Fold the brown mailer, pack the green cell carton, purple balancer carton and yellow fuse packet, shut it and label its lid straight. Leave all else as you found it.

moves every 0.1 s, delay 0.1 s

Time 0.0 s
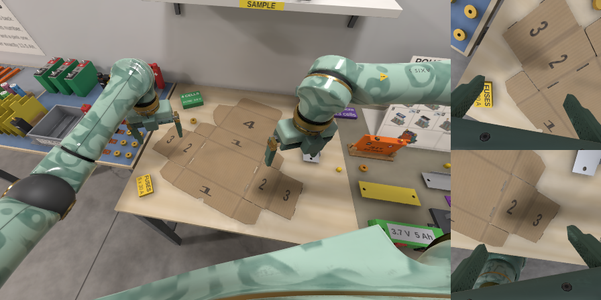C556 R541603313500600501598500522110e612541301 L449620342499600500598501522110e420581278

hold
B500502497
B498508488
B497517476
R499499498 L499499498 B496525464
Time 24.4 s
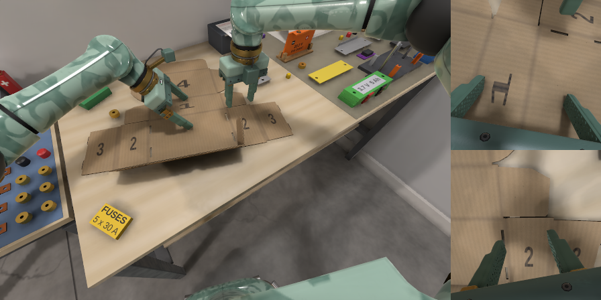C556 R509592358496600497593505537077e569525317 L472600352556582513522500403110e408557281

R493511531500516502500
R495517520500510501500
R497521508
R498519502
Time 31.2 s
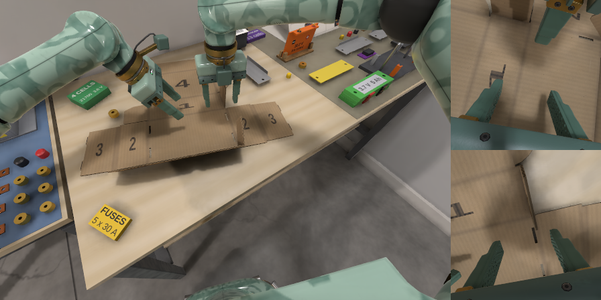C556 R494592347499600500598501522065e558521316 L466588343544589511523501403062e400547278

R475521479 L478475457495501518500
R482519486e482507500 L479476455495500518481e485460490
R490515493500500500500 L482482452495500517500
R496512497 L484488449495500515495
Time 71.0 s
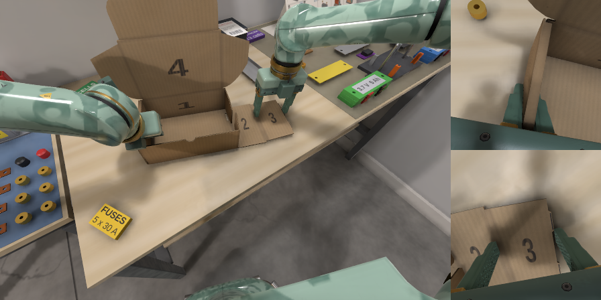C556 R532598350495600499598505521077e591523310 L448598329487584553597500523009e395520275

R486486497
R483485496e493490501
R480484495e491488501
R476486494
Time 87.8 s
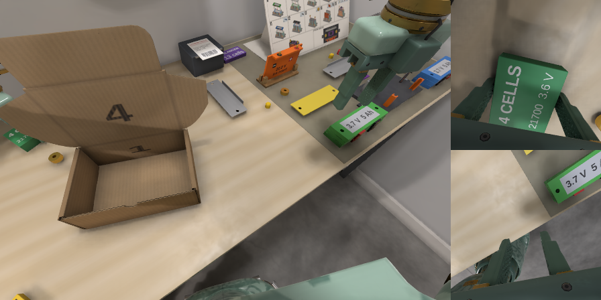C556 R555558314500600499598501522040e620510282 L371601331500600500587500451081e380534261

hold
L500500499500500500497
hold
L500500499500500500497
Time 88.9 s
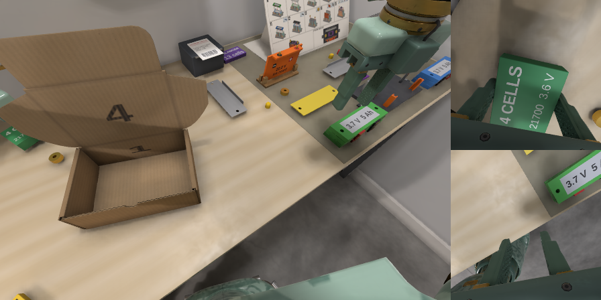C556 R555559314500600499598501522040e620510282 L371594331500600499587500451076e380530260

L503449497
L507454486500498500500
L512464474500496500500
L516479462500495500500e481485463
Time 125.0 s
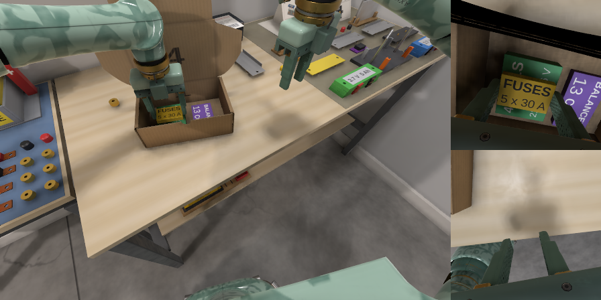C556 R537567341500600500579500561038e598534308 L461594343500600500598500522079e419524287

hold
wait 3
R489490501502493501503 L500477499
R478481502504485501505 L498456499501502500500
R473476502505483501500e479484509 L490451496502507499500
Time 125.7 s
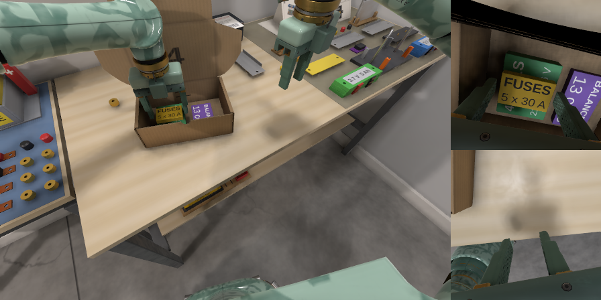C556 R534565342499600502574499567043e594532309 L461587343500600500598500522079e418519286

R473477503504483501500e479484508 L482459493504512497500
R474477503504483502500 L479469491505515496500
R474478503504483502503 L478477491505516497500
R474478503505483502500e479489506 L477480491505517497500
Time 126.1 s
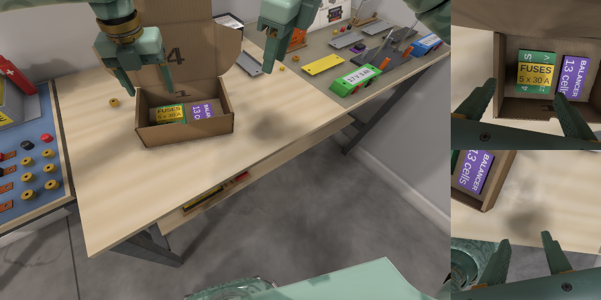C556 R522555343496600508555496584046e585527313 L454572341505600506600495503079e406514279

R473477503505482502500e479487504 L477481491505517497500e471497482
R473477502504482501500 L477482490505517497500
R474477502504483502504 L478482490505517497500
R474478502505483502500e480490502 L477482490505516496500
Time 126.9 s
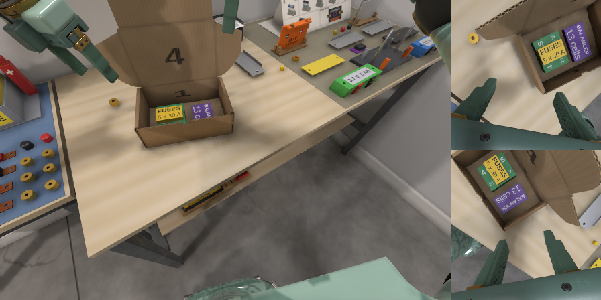C556 R499536346486598516505485599054e565517315 L434556333521597516587489452079e384516262

R474478507504484502500 L480483492505516497500
R475481515504486502500 L484486494505517497500
R476485523504488501500e464493495 L488489497505517497500
R482492531503493501500e466493493 L492492500505517497500
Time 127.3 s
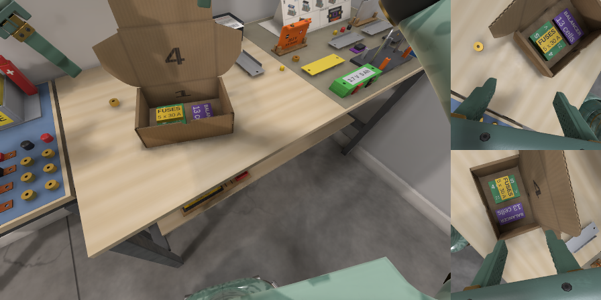C556 R487527351479596517483480596054e550514314 L426549330530594517571490431079e380518258

R490498533e467496493 L495494502505516496497
R496501522e479498495 L498495504505516496497
L500498505505517497500
L502499507506517497500
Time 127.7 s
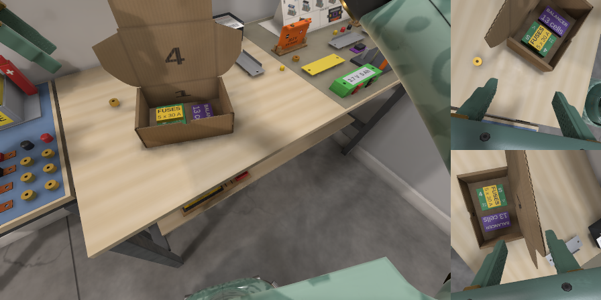C556 R483526362478596517478478595054e541513311 L424547331539591516551493414076e380521259

L504500510506516497503
R501500500500500500500 L504501517505516497500
L503503523505515497504
L504505530503509498500
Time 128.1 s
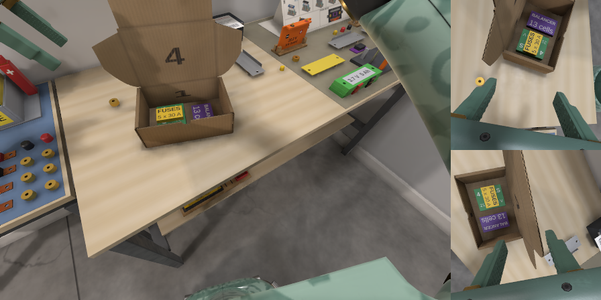C556 R483526362478596518479478595054e541513312 L425547337547588512528498404084e385524266

L504506533502503499500
L504504522
hold
hold
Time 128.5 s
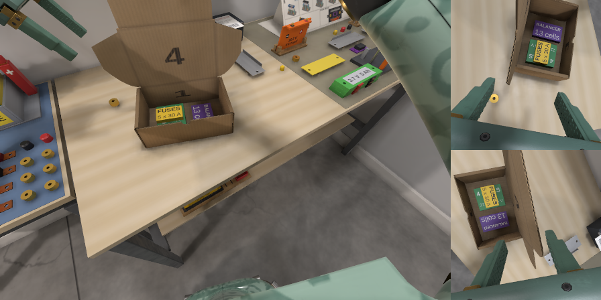C556 R483526362478596518479478595054e541513311 L426550348549586511522500402083e393525273

hold
hold
hold
R498506500 L505506503500500500493
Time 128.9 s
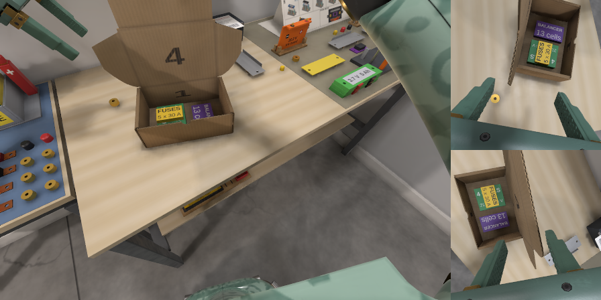C556 R483526362478596518479478595054e541513312 L426550348549586511522500403083e393525273

R496514502 L510513507500501500481
R496518503 L512516510
R497517503 L511516510500500500460
R497516502 L509515511500500500460
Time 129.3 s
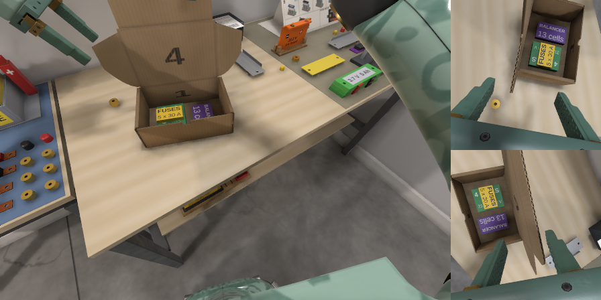C556 R482532363478596518479478595054e541518313 L430555351549586511521500402072e397528276

R496514501 L507513513500500500482
R498509501 L504508509
hold
hold
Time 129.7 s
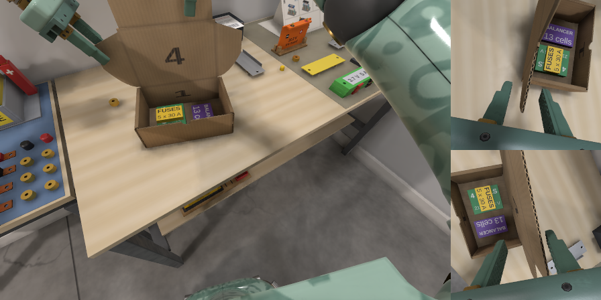C556 R480538364478596518479478595054e541521313 L432560356549587510521499402039e401529279

R500499499500500500460 L500498499500500500461
R500500500500500500460
R500500499500500500460
R500499499500500500485
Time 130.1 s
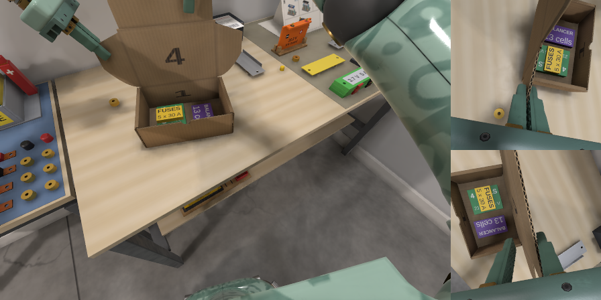C556 R480538364478596518479478595003e541521314 L432560356549587510521499402002e402529280

R500499499502500500500
R501500498508500501500
R501501496514500503500
R502502495517500503500
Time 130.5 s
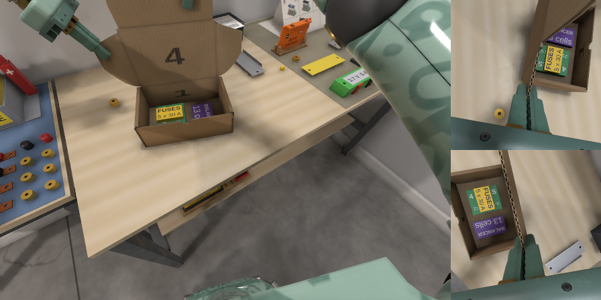C556 R480538364476594524480471593002e547525316 L432560356549587510521500402002e402529280

R502502495518500503500
R501503495518500503500
R501504496518500503500 L500500500498500500500
R501504496517500503500
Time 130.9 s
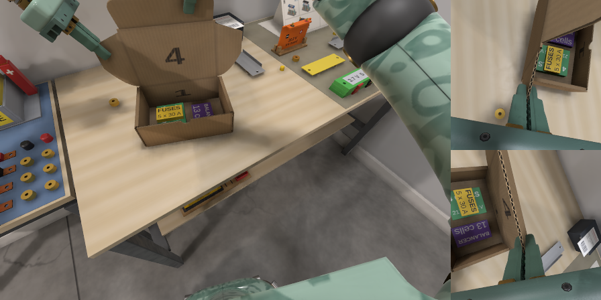C556 R481539362471583548482446582002e556534318 L432560356549587511521500402002e402529280

R501504497517500503500
R501505497517500503500 L500499499499499500500
R501505498516500503500
R501506498516500502500
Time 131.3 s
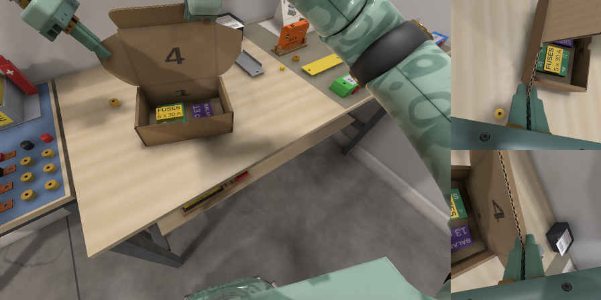C556 R481540360467565568486425564002e563543317 L432560356549587510522499402002e403529280

R501506499517500502500 L501499500499500500500
R501506499517500503500
R501506499516501503500 L501499500498500500500
R501507500516501502500
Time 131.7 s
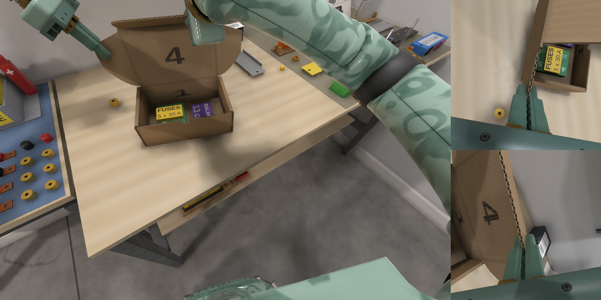C556 R481542359463542583491410542002e567552316 L432560356549587509522498402002e404528281

R501507500516500502500
R501507500516501503500
R501507501515501503500 L501500499
R501507501515501502500
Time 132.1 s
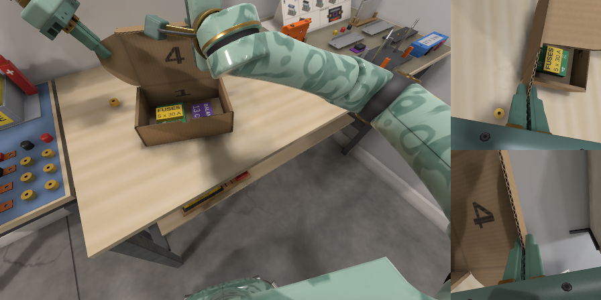C556 R481544359461517591497402517002e572559313 L432560357549587509522497403002e404528281

R501507502516501503500 L501500500499501500500
R501507502516501503500
R501507502516501503500 L501499499498500500500
R500507502516501503500 L501499499
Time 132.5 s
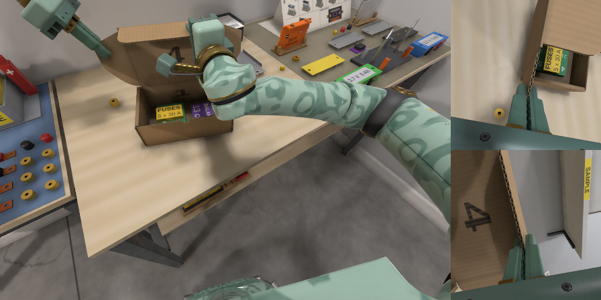C556 R481546359461491592503400491002e575565311 L432560357549587508522497402002e406528282

R500507502515502503500 Le505504503
R501507502515502503500 L501500499499500499500
R500507502515501502500 L501500499
R500505502509501501500
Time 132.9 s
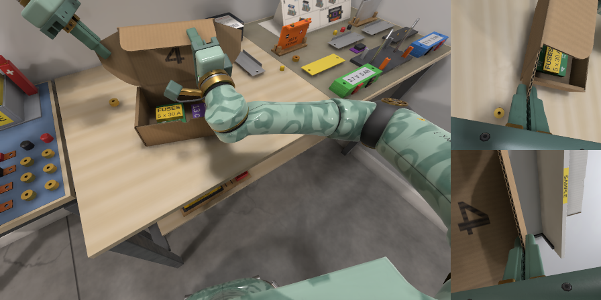C556 R481549359463466586508406466002e574569309 L432560357549587507522496402002e407529283

hold
hold
R502501497494501498513
R504501492489501497515e504497501 L501499498500500500500
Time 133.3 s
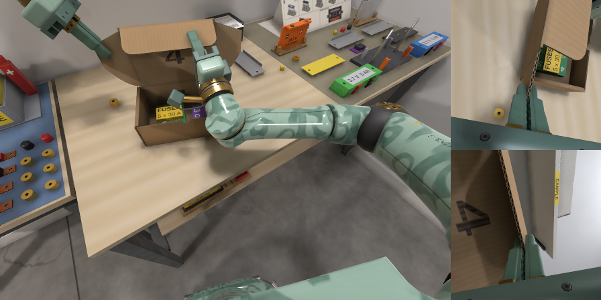C556 R481549359463462585509408462002e574569309 L432560357549587507522496402002e407529283

R508500482486500497500e508498499 L501499496502500500500
R512499476485500497500e510502497 L501499495504500500500
R516499481484500497500e512501497
R518499491483499497503e515496498
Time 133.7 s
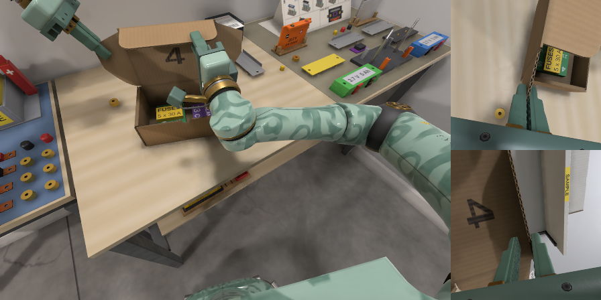C556 R485549351461483591504402483017e579569308 L432560356548587511522501402002e402531280

R520499499482498498500e519490499
R520499503482497499500
R520500506482497499500
R520499507482497499503
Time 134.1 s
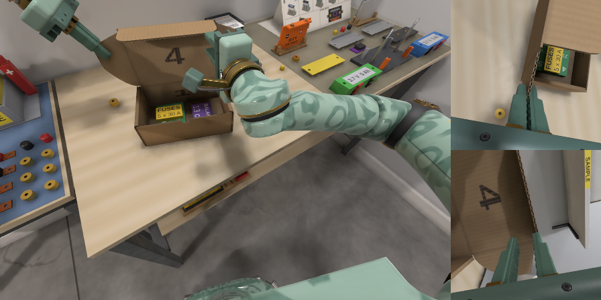C556 R494549351458508590502400510020e588563307 L432560356549587511522500402002e402531280

R521499507482497499500
R521499506482497498500
R521499506482497498500
R520498506482497499504
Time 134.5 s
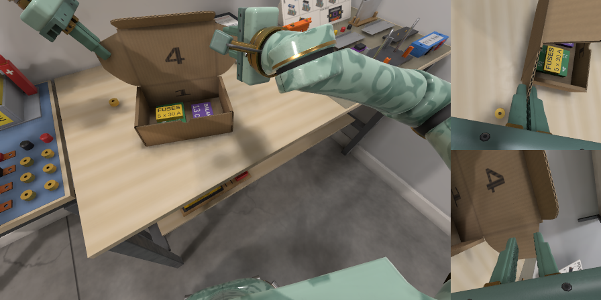C556 R503549354454532583498407536023e597554305 L432560356549587511522500402002e402531280

R518498506482497499500
R516499506482497499500
R513500507482497499500
R510500507482497499503
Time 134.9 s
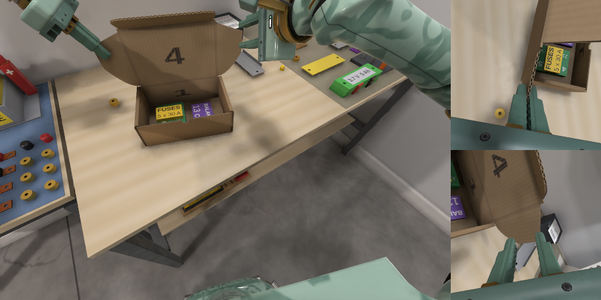C556 R510549358452554569495420559027e602547304 L432560356549587511522500402002e402531280

R507499508482497499500
R504500508482497499500 L500499498500500500500
R502500509482497499500
R499500509482497499503
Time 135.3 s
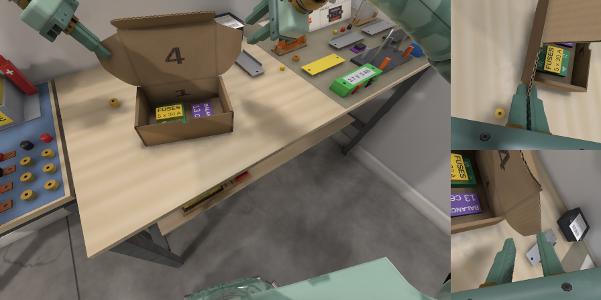C556 R513549362450571550491439578030e599541307 L432560356549587511522500402002e401531280

R498500509483497499500
R498500509483497498500
R498500509482497498500
R498499509482497499504
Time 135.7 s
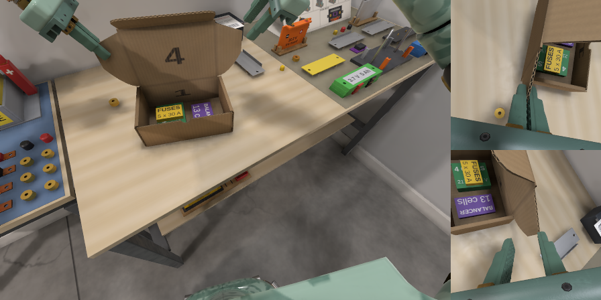C556 R512549366450582526485462591033e589536312 L432560356549587511522500402002e401531280

R498499510483497499500
R498499510483497499500
R498498510483498499500
R498498509484498499500
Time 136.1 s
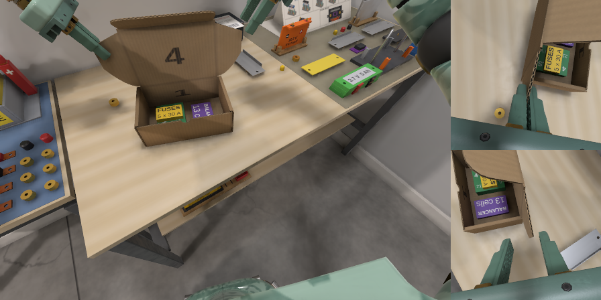C556 R511549371450587500480488597037e574529316 L432560356549587511522500402002e401531280

R499498505490499499500
hold
L501499499
hold
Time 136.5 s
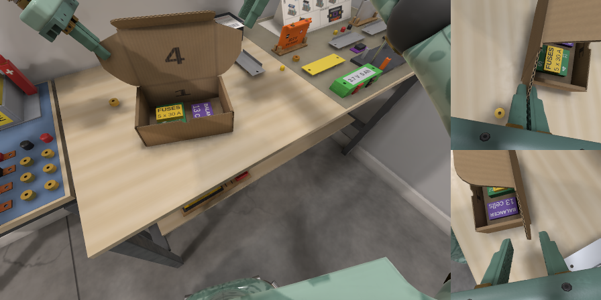C556 R511548373451587489478501598037e566525317 L432560356549587511522500402002e401531280

hold
hold
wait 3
R496506499
R492513500
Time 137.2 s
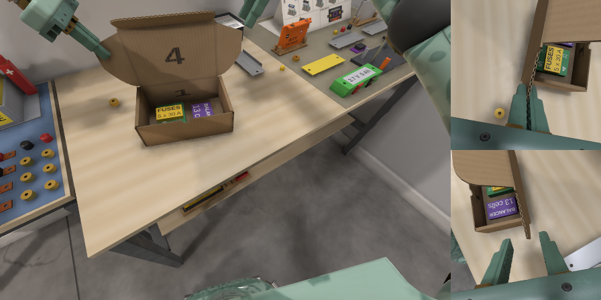C556 R511549373451587489479500598037e566526317 L432560356549587511522500402002e401531280

R491516500 L501499499
R491516500
R491515500
R492514499
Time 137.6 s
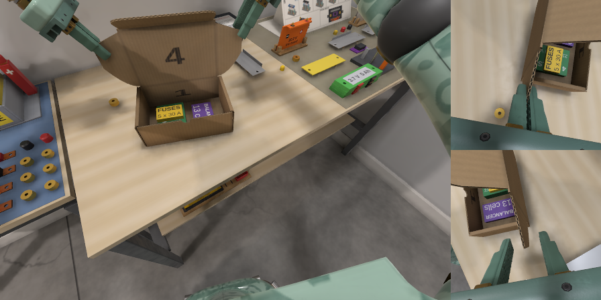C556 R506556373451587489478500598037e564530317 L432560356549587511522500402002e401531280

R496508499
hold
R500499499
R500499499500500500463
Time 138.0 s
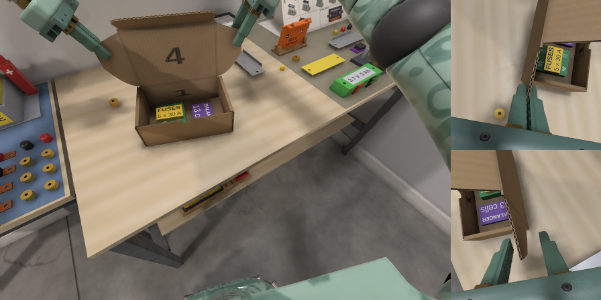C556 R505559373451587489479500598037e564532317 L432560356549587511522500402002e401531280

hold
hold
hold
R500499499500501500500 L501499499500499500500
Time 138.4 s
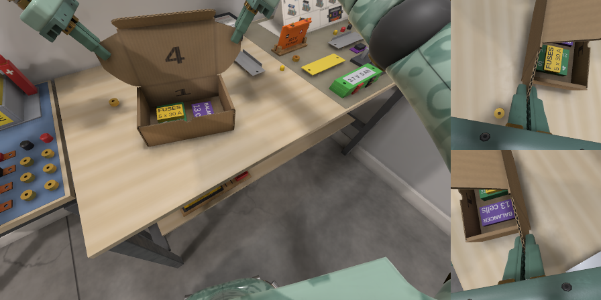C556 R505559373451587489478500598002e564532317 L432560355549587511522500402002e402531280

R500500496500507500500 L502499496500493500500
R500500493500514500500 L504499494500486500500
R500500491500517500500e530504496 L505499492500483500500
R499500491500518500500 L506499492500483500500
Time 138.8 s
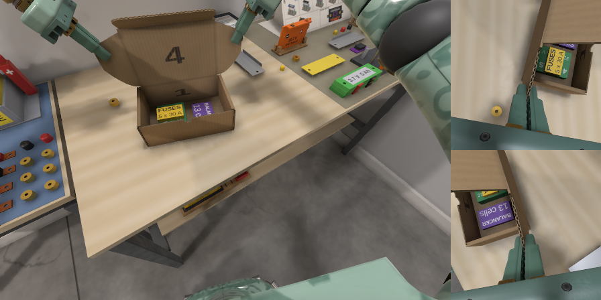C556 R505559372450587497493499600002e573534316 L433560354546587518536500407002e394532275

R499501491499518500500 L506500492500483499500
R498501491499518500500 L507500493500482499500
R498501492499517500500 L507500494500482499500
R497501492499517500500 L508500494500483499500
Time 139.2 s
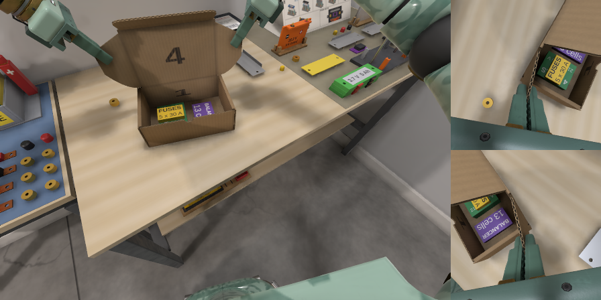C556 R505559369451586511520499598002e583534314 L434560351540587530560501420002e388533269

R496502492499518500500 L508500494500483499500
R496502492500518500500 L509501494500483499500
R496502492500517500500 L510501495500483499500
R496502492499517500500 L510501496500483499500
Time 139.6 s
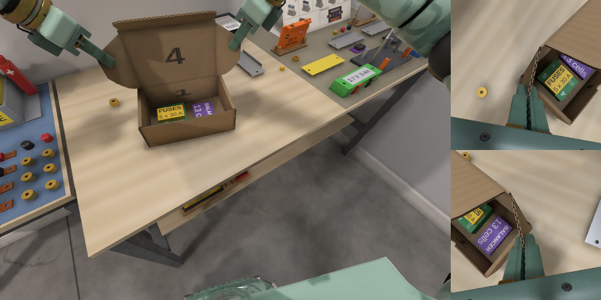C556 R504559365455586525546498589002e587533313 L437560349530586541579501439002e385531266

R495502492499517500500 L510501496500484499500
R495503493500517500500 L511502496500484499500
R494503493500517500500 L511502496501484499500
R494503493500517500500 L512502497501484499500
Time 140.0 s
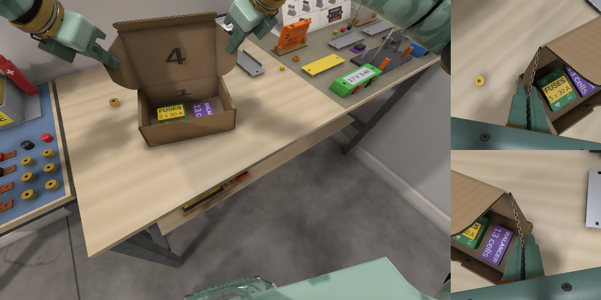C556 R502560362462585537568498573002e587530313 L439560347518585549593502463002e385528266

R493503494500516500500 L512502497501484499500
R493503494500516500500 L512502497501485499500
R493503493501516501500 L513503497502486499500
R493504493502516501500 L513503497503486499500
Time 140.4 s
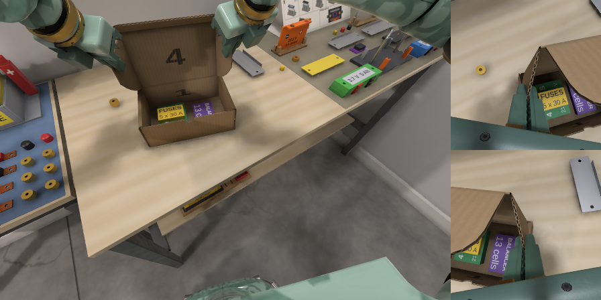C556 R500560360472583548585498552002e584526313 L442561346504583555599503490002e388524268

R493504493503515502500 L513504497504486498500
R493505493503515502500 L514505496505486498500
R493506491505514502500 L513506495506487499500
R494507490507512503500 L513508494508489499500
